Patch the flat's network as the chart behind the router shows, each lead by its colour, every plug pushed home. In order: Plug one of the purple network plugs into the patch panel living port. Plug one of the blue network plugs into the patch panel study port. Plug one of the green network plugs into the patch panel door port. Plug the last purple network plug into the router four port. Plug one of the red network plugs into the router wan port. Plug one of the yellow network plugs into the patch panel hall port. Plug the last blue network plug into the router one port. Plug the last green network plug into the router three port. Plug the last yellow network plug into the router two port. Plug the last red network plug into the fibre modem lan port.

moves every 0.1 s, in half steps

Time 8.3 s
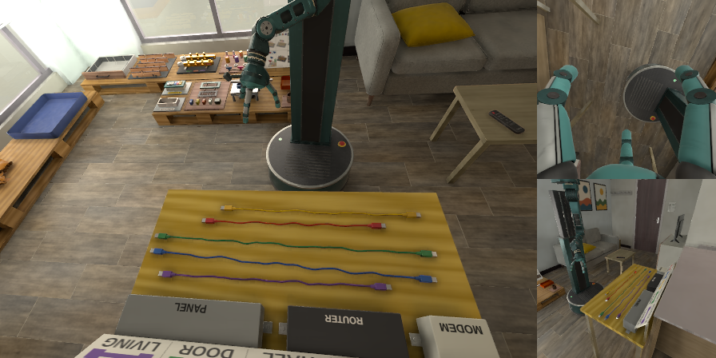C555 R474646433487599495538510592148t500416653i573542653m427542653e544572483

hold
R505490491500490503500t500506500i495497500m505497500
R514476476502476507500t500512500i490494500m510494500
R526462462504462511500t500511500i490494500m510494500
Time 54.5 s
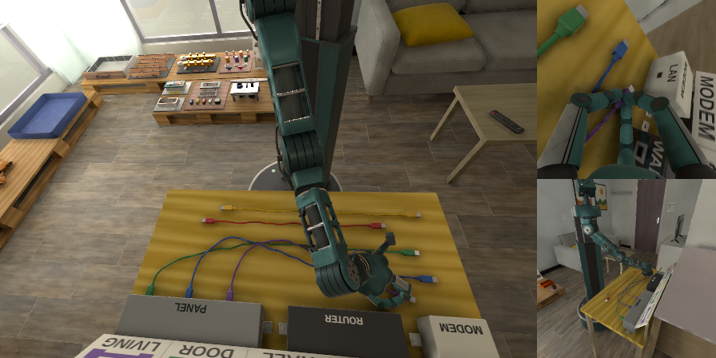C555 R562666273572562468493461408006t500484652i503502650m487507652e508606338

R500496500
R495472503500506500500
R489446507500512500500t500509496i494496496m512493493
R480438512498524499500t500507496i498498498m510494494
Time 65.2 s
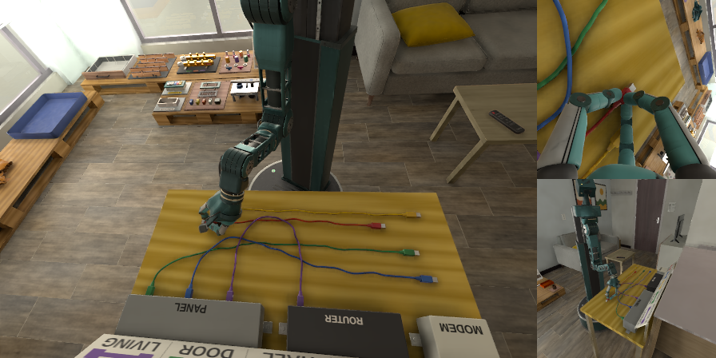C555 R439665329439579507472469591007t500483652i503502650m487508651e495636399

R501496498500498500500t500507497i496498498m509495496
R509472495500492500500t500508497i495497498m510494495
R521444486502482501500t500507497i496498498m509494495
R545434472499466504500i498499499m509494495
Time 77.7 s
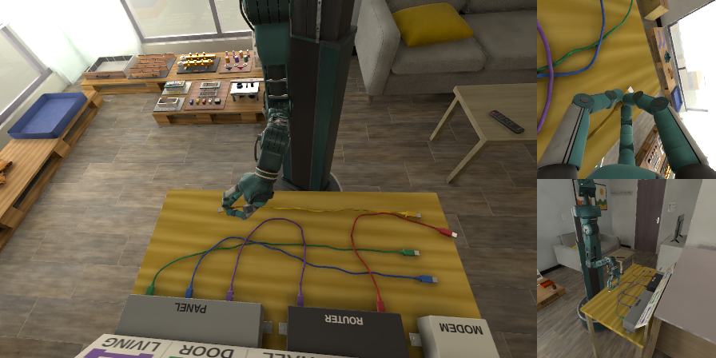C555 R455652331422560485454460579006t500486652i502501649m486508652e497635416

R520474439499438504500m509494495
R523482436496438505500t500508496m509494495
R523488436496438505500m509494495
R526494436497438503500m509493495
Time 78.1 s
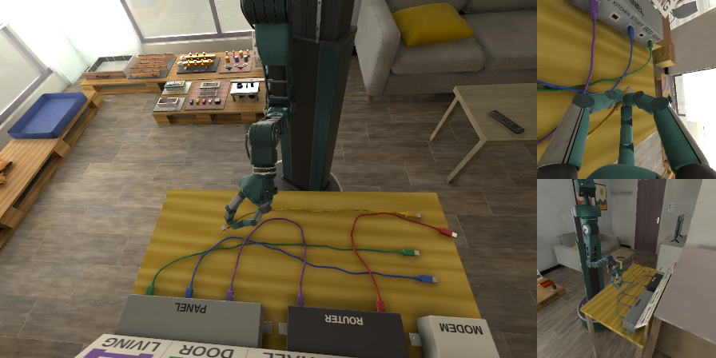C555 R460648318434557451426459552006t500486652i502501649m486508652e499635414

R527500434497436503500m510493495
R528506433496436502500t500510495i496498498m511492494
R530510431496436502500t500511494i494497496m512491492
R529516429496438502500t500510495i496498498m511492493
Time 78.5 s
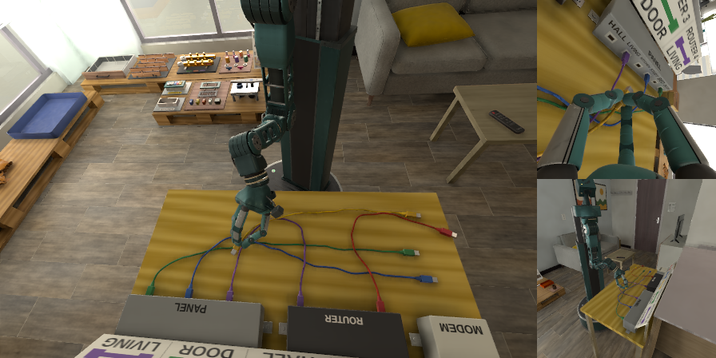C555 R467649303461555426411458516005t500486652i502501649m486508652e497636404

R528522427494442501500i495497497m512491493
R525530428496448499500t500511494i494497496m513490492
R520536431497460500500m513490492
R512538438i494497497m513490492
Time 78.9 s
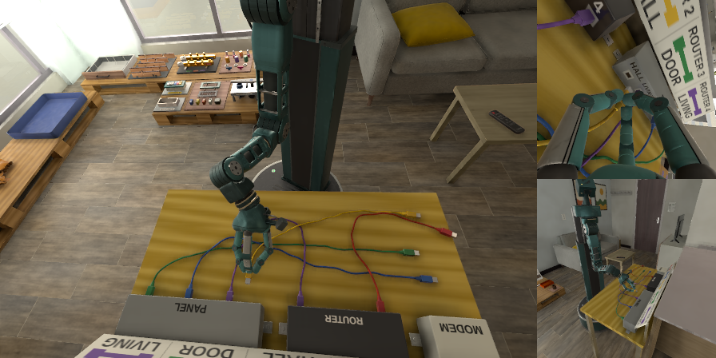C555 R472655287491552415411457484005t500486652i502501649m486508651e490635391

R507530457m513490492
R502514481i495497497m513490492
R501502496500500500500t500509495i497498498m510491493
Rt499508496i499500500m508492495
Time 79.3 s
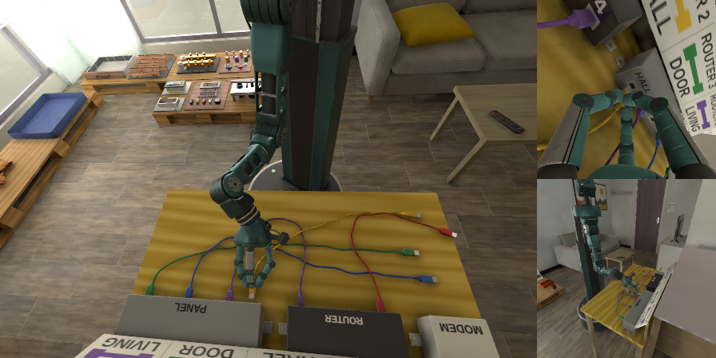C555 R473659282492552415411457482005t500486652i502501649m486508651e489634386

Rm508492495
R498500499m508492495
R496502492m508492495
R496502489m509492495
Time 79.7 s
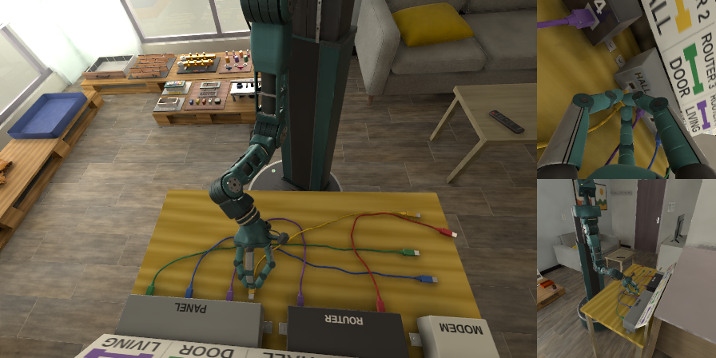C555 R473659281492552415411457482006t500486652i502501650m486508651e489634386

R497502487i499500500m509492495
R496504489m509491495
R496504489m509491495
R498502490m509491494
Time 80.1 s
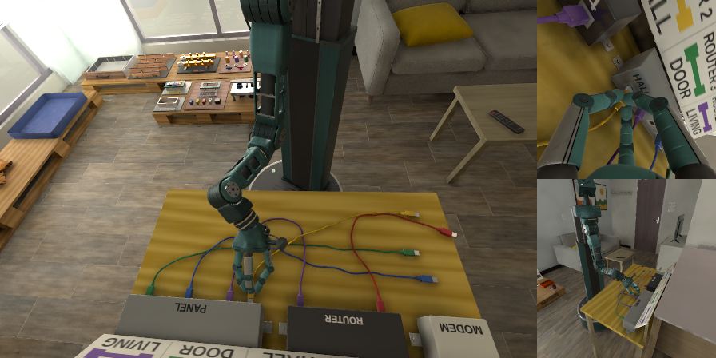C555 R472660279492552415411457482006t500486652i502501650m486508652e488634384

R499500492m509491494
R499498492m509491494
Rt499509495i499499499m509491493
Rt499510495i498498498m511490493
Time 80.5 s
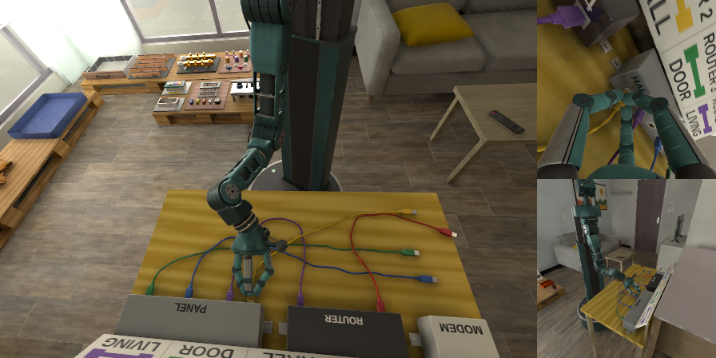C555 R472659277492552415411457482005t500486652i502501650m486508651e487633382

R500500497t499509496i501500500m509491494
Rt499509496m509491495
Rm509490494
Rt499510495i498499499m511489493
R501500496t499515492i491494494m516486489
R500500490t499517491i489493493m518485487
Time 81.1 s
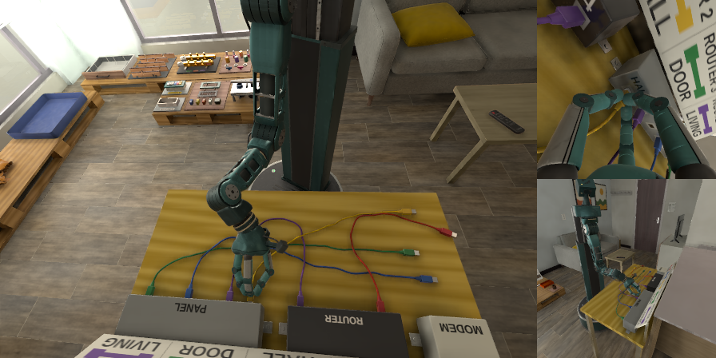C555 R472659277492552415411457482005t500486652i502501649m486508651e487633382

R498500486t499517491m518484487
R498500486t499517491m518484487
R498502483t499517491i491494494m518484487
R498502483t499517491m518484487
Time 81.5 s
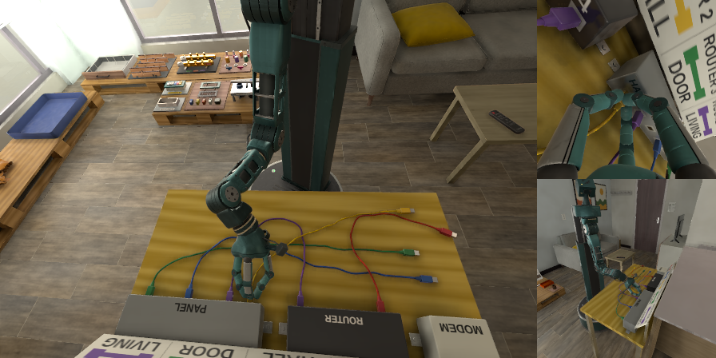C555 R472659275492552415411457482004t500486652i501501649m486508651e487633381

R500500484t499517491m518484487
Rt499517490m518484487
Rt499517491i492495495m518484487
Rt499517491m518484487
Rt499517491m518484487
R499502492t499517490m518484486
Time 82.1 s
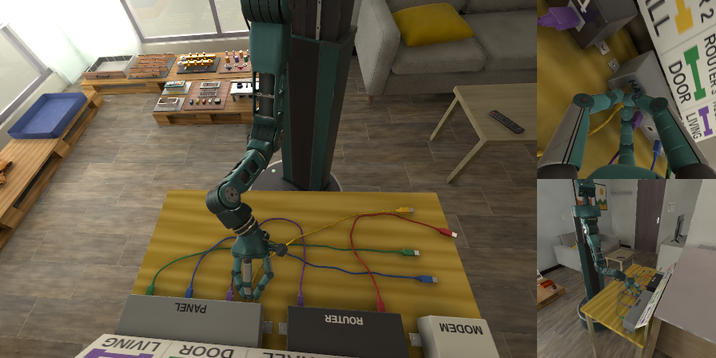C555 R472659275492552415411458482004t500486651i501501649m486508651e487633380

R500500500t499517490m518483486
R501500506t499517490i492495495m518483486
R501500506t499517490m518483486
R502500501t499513493i499499499m513487491
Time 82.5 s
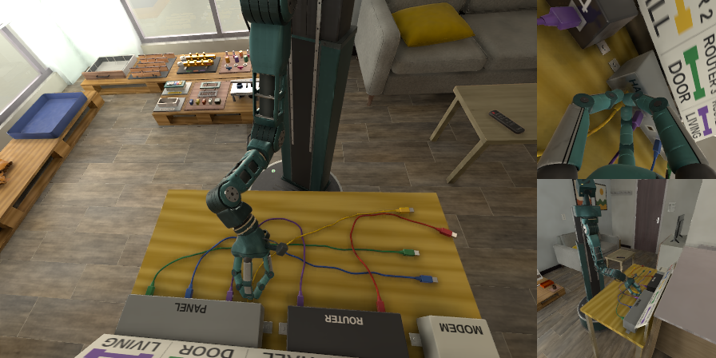C555 R472659276492552415411457482004t500486651i502501650m486508651e487633381

R501500493t499512493m513487491
Rt500506497i499499500m507493496
R500500497t500501500i499500500m501500500
R500500503t500499500i501500500m499500500
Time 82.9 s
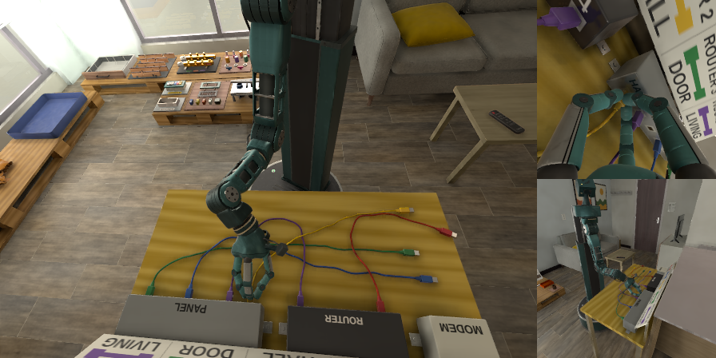C555 R472659276492552415411457482006t500485652i502501650m485509652e487633381

R501500506t500499500i502501500m499501500
R502496514t500498499i503502500m499501499
R501492521t500498499i503502500m498501499
R503482538t500492500i512507502m493504500
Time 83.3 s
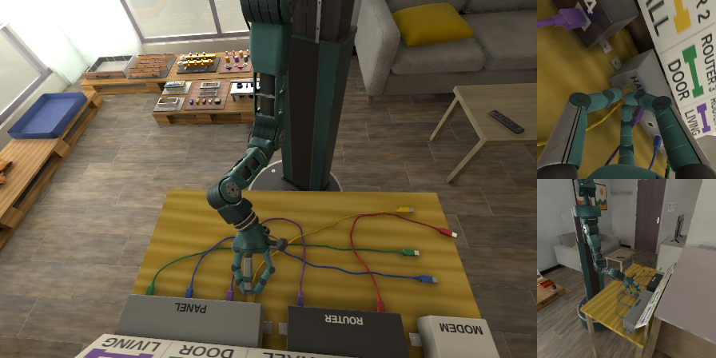C555 R472658279492552415411457482012t500482651i505503650m483510651e488633383

R503470557t500493501i515509502m494504501
R506462582t500496501i513508502m496502501
R509460607t500499501m500500501
R510466618i504502501
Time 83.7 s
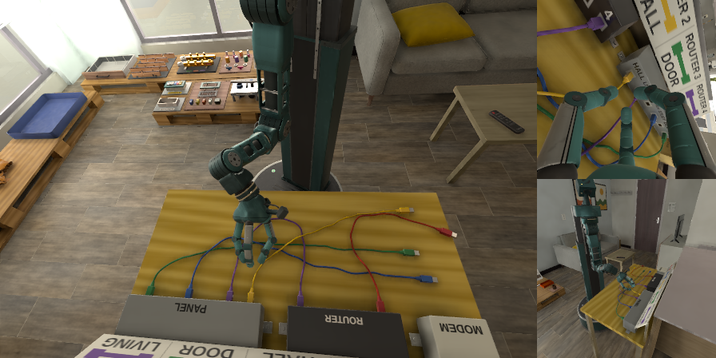C555 R474650297492552415411457482030t500477653i519511652m478513652e492636395

R510474618
R508480602
R506486582
R505492555
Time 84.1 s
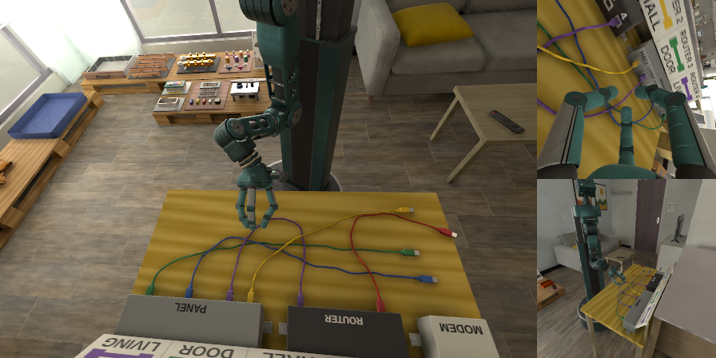C555 R476647317492552415411457482031t500476653i520512652m479512652e502635409

hold
hold
R498502499
hold
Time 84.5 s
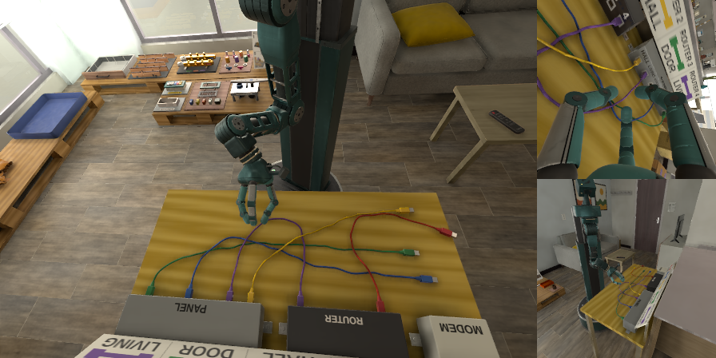C555 R476647319492552415411457482031t500476653i520512652m479512652e504635411

R500500500
R500500500
Re503490503
R500502500e507478508
R500502500e508468509
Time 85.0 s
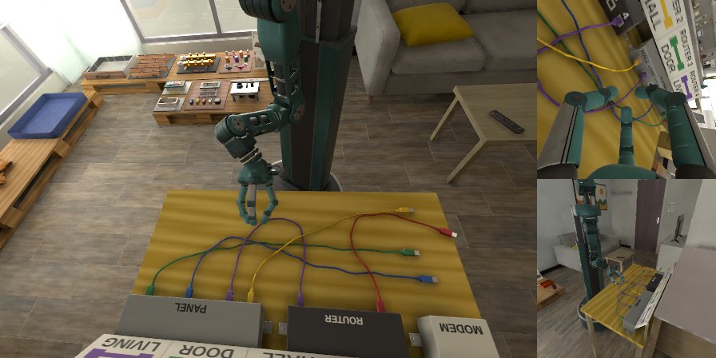C555 R476647319492552415411457482031t500476653i520512652m479512652e504633412

Re510464510
Re508462509
Re507462508
R500500500e505468507
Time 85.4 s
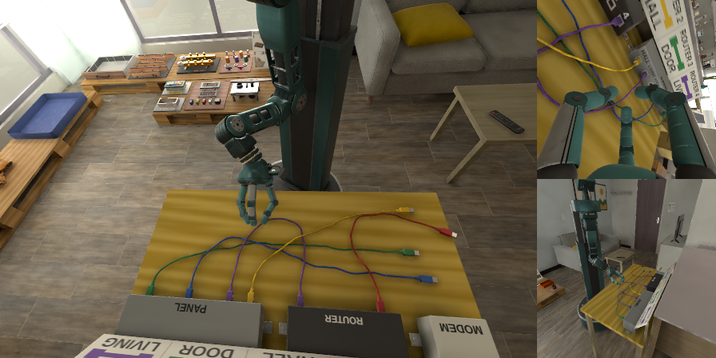C555 R476647319492552415411457482031t500476653i520512652m479512652e506625414

Re505476504
R500498500
R500498500
hold
hold
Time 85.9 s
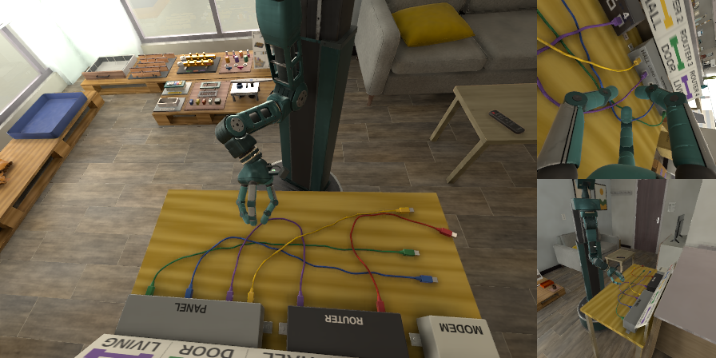C555 R476647319492552415411457482031t500476653i520512652m479512652e506622414

B501500500
B508500500
B522500500
B538500505
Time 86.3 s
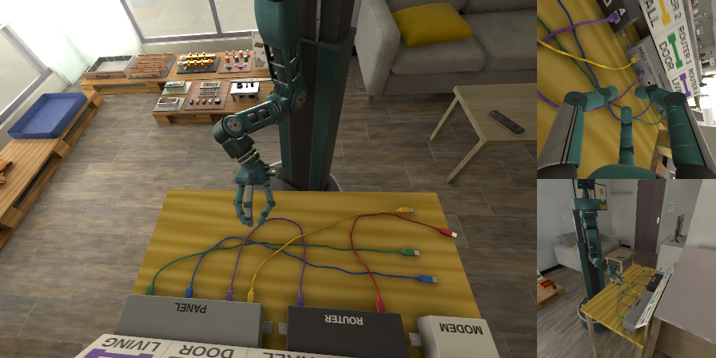C555 R472646317491552415411457484031t500476653i520512652m479512652e504622411

B550501511
B554502511
B550502509
B538502506
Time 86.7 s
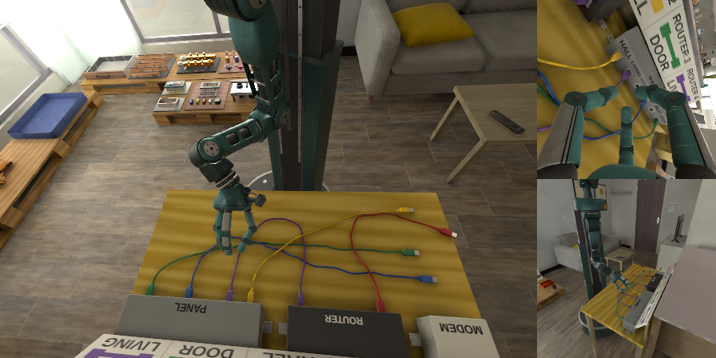C555 R460647299492552415411458483031t500476653i520512652m479512652e492622394

B522502505
hold
hold
hold
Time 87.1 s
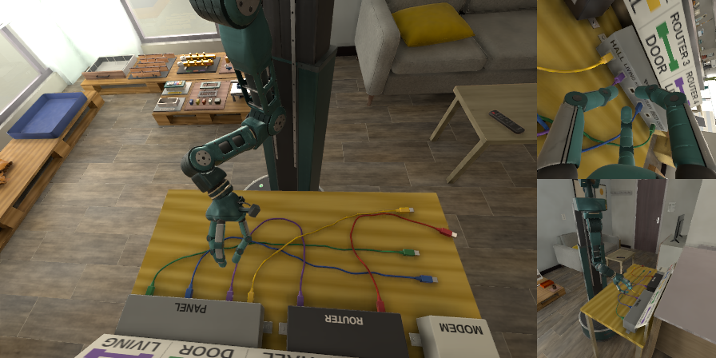C555 R458647294493552415411457481031t500476653i520512652m479512652e488622390

hold
hold
hold
hold
